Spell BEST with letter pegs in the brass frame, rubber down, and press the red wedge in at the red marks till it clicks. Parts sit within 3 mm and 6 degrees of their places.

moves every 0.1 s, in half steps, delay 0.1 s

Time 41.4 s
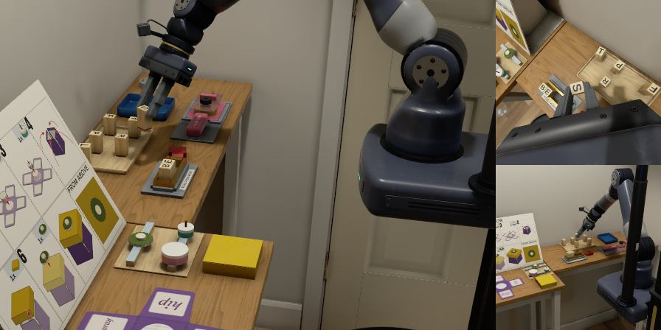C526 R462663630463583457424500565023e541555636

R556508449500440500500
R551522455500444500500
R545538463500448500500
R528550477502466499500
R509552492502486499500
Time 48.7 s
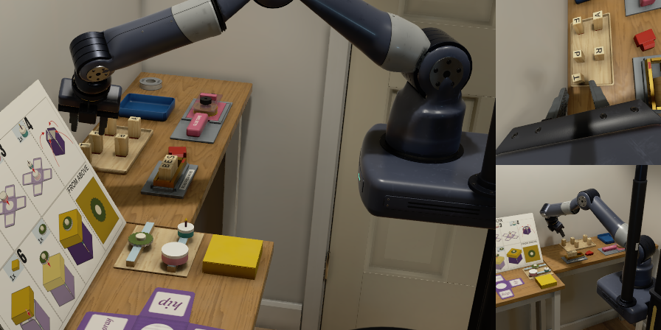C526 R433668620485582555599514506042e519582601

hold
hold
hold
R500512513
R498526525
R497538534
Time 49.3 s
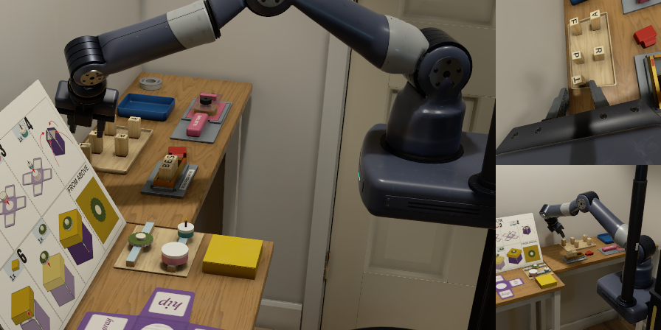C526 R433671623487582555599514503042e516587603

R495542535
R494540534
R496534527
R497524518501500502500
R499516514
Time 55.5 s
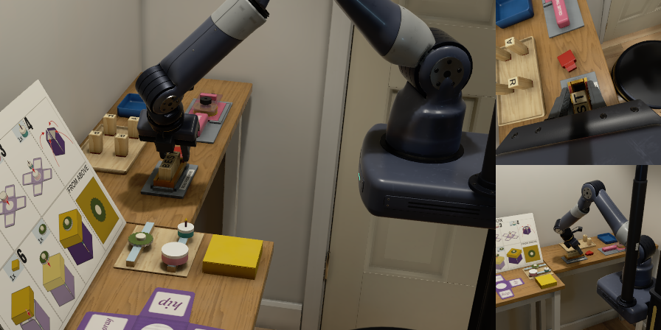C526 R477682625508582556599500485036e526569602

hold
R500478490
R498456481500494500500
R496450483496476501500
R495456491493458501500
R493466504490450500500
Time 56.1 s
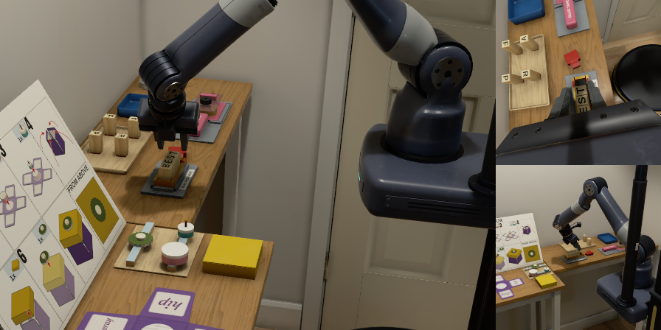C526 R476674622501584555600500498036e531564601

R493476514489444499516
R494484521490442498500
R495488522492442496500
R495490522492444496500
R498490523492444496500
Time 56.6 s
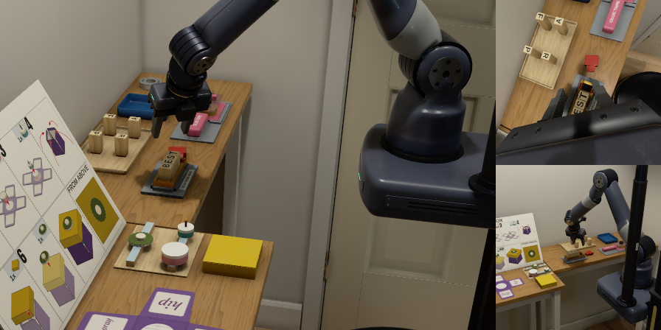C526 R473668626475589539584500554052e542552610

R498494523495444497500
R498494523496442495500
R499494524496442495500
R499496524497444497500
R499496521499444496500
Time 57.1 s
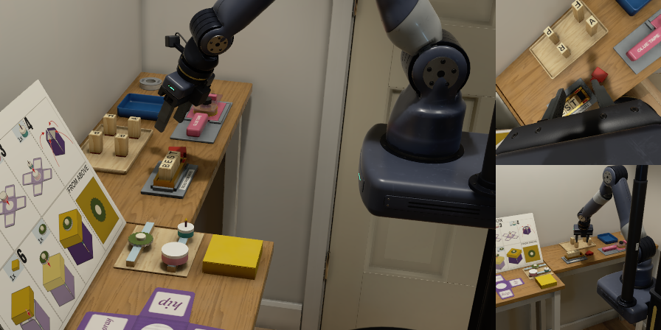C526 R473667632463591518544500590052e547548619

R500496518500448497500
R501496520500448497500
R502498522500446497500
R501496523500446500500
R501496523500444500500
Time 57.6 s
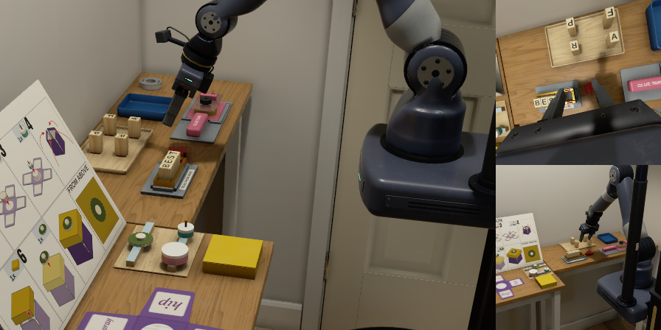C526 R472667638461592498496500600052e548548627

R502496522500440500500
R502496522500440503500
R503498523500440503500
R503498523500442503500
R504498520498442504500
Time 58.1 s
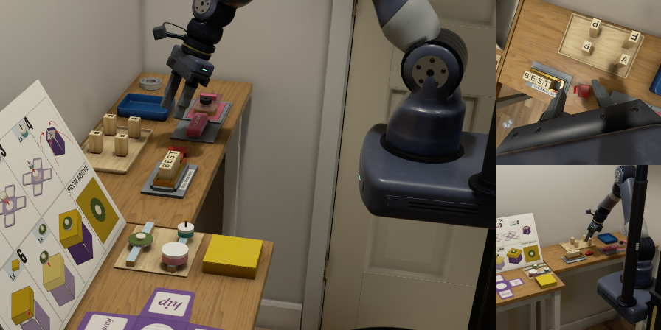C526 R473666643466592479448500585052e547550635

R505500522498442504500
R505500525497442505500
R506502523495442504500
R508506522494442502500
R508510522494442502500
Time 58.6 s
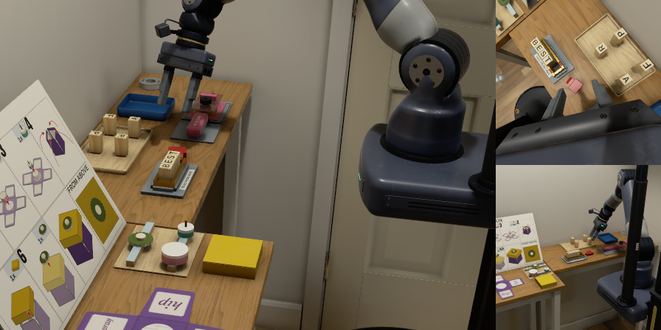C526 R474667650482589459408500540052e541558646

R507514518494446502500
R509518514494448502500
R509522508496454501500
R506528501497466500500
R503522497497480500500
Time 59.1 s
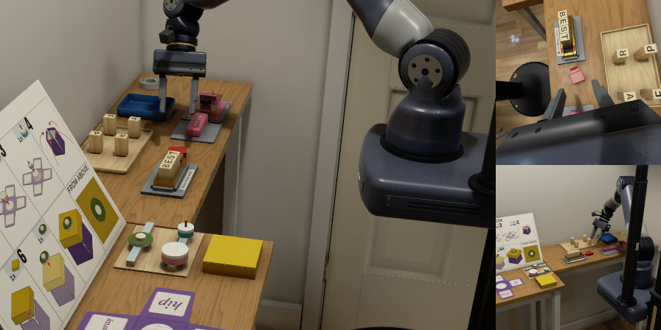C526 R475672653501587451400500498052e534568650

R503510497
hold
hold
hold
R504514492500498500500
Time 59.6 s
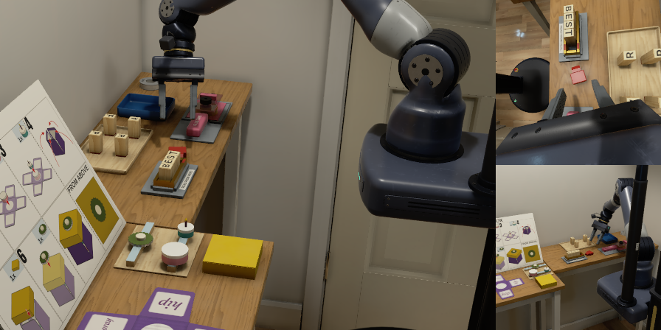C526 R476674653504586450400500492052e532571651

R503530482
R504544476500498500500
R505548475501498502500
R505546478
R504538483
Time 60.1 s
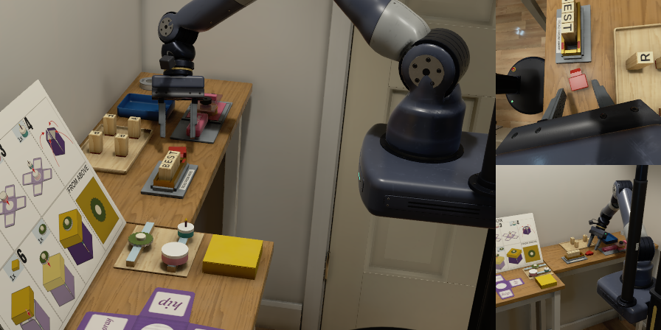C526 R476685647505587450400500490052e528575650

R502528490
R502518493500500500500
R502508496
hold
hold
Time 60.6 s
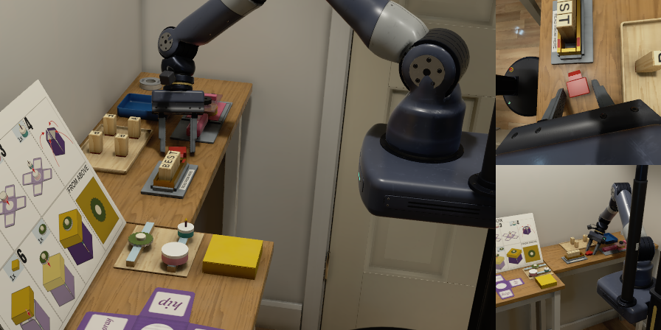C526 R477690646505587450400500490052e526578650

R501498502500500500460
R501498502500500500460
R503498500500500500460
R503498500500500500461
hold
hold
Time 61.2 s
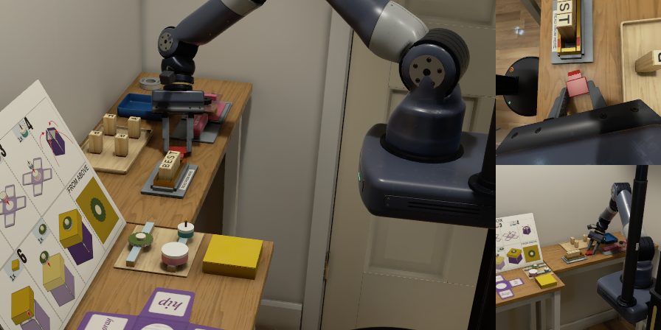C526 R476690646505587450401500490037e526578650

hold
R502498499
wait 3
R501472502501500502500
R501448504507500502500
R502440509525504502500
R500446510544508503500
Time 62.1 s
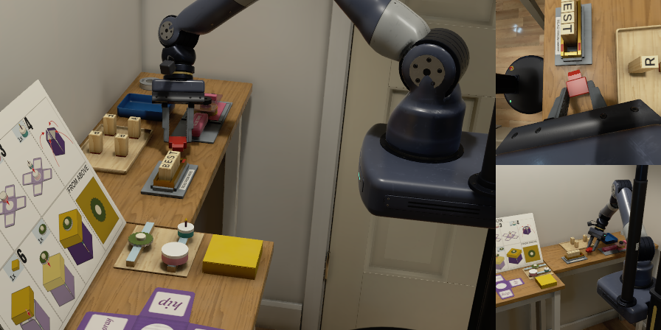C526 R476683647504589455400500491037e529574649

R499448506555508504500
R500452497559508503500
R502460483560510500500
R501468473560510500500
R502476467558510498500
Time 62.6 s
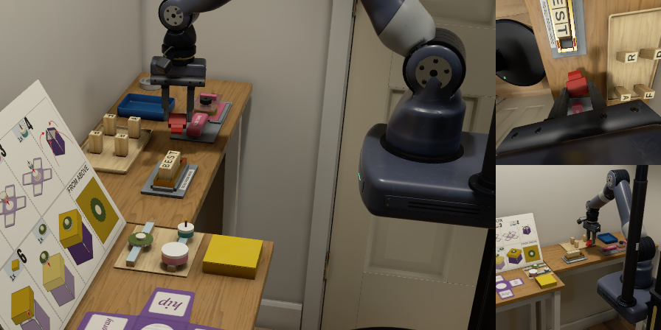C526 R476670645500599511400500500037e538555627

R502480465558510498500
R504484463560510497500
R502486462560510497500
R502490462560510497500
R504494461559510496500
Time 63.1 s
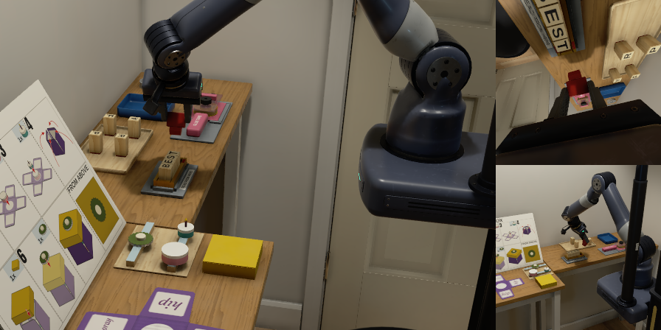C526 R476666634506577563400500509037e533561606

R505506459555508494500
R506520464550508492500
R505536481532506495500
R503546495512502498500
R504530502
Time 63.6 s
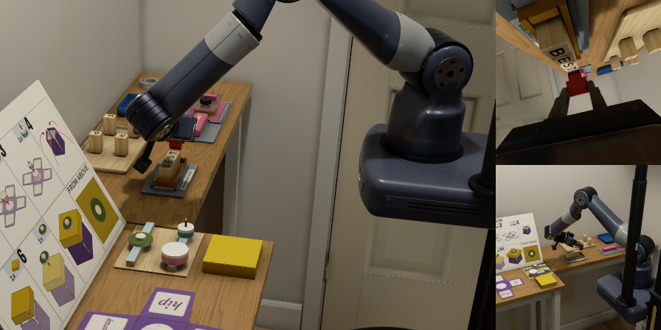C526 R477672626513550586401500515037e522579592

hold
R501500502
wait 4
R503498503
hold
R501498502
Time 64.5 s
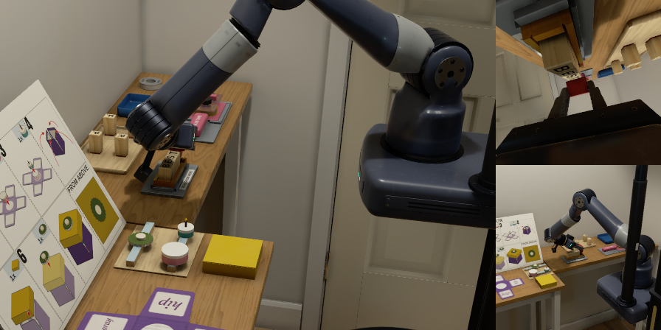C526 R477674627513550585401500515037e522580592

hold
R501498502
R501500502
R500504503
R500506500
R500508500
R503510500
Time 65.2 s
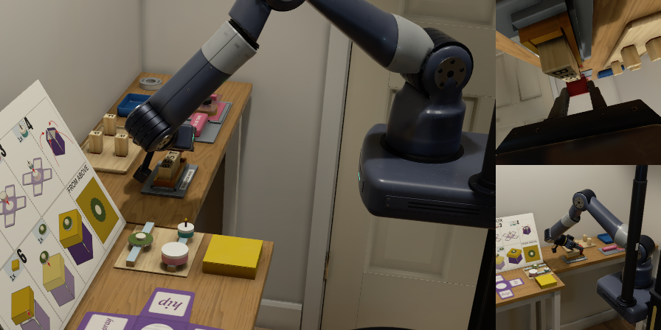C526 R476675626513550585401500515037e521581592

R503510500
R503510500
R503510500
R501508502
R500508500
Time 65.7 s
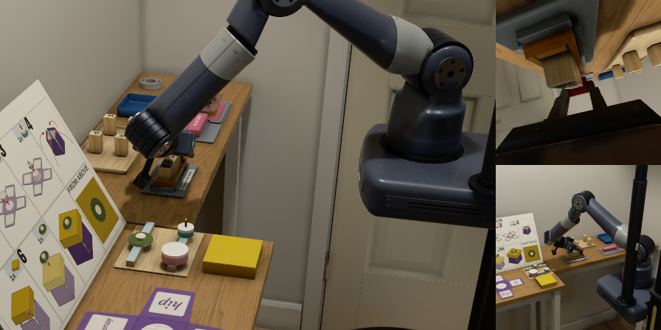C526 R476678626513550586401500515037e520583592

R501510502
R501510502
R501508502498500501500
R501512502
R501516502496500501500
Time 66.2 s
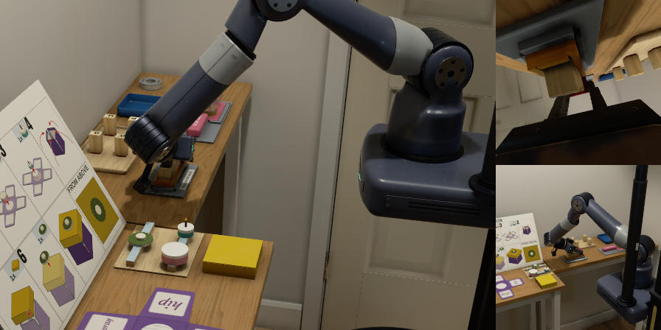C526 R476680626513550586401500515037e520585591

R501518502
R501518502
hold
hold
R501508502496500501500
R501502502497500500513
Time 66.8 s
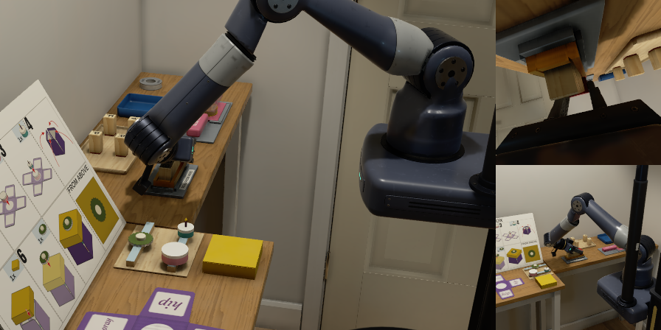C526 R476680626513549586401500515037e520585591

R501500502
hold
hold
R503494500
R501478489
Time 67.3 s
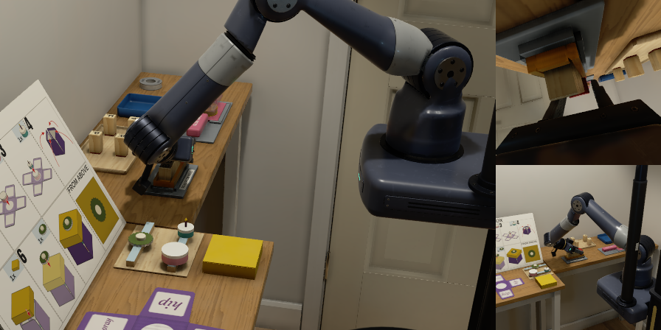C526 R476680626513550586401500515050e520585591

R499462477496500501500
R497450468478500505500
R498440466460500507500
R496436467450500508500
R496440470450500508500
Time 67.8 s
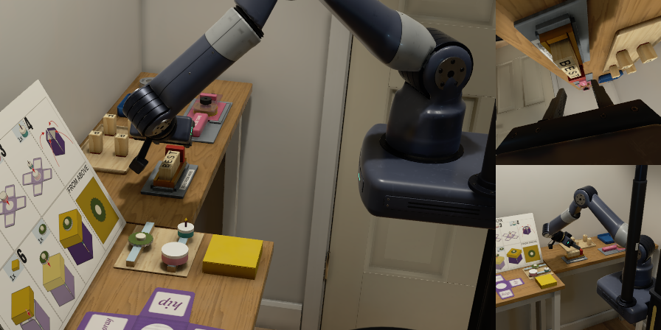C526 R475668618511567573401499515050e529568595

R497448474460500505500
R499460480474500503500
R500476490486500501500
hold
hold
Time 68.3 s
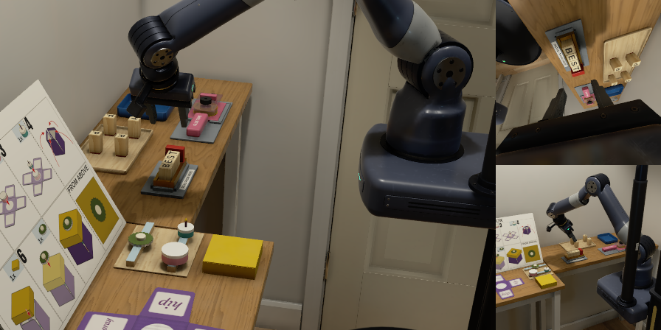C526 R474658613508585553401500515050e536558600

hold
hold
hold
hold
hold
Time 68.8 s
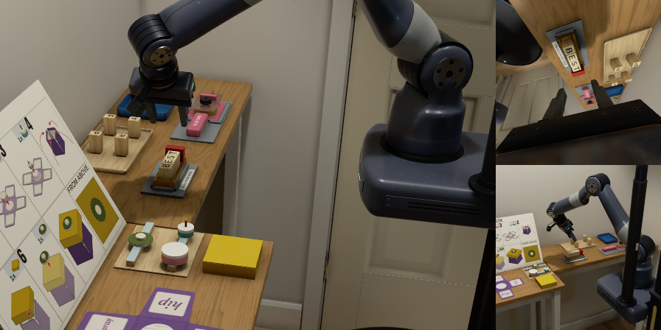C526 R474658613508585553401500515050e536559600

hold
hold
hold
hold
hold
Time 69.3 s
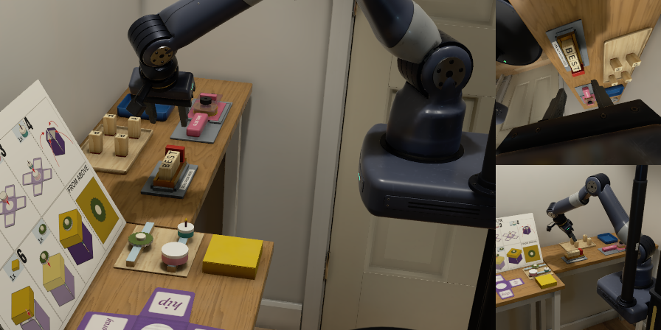C526 R474658613508585553401500515050e536559600

done
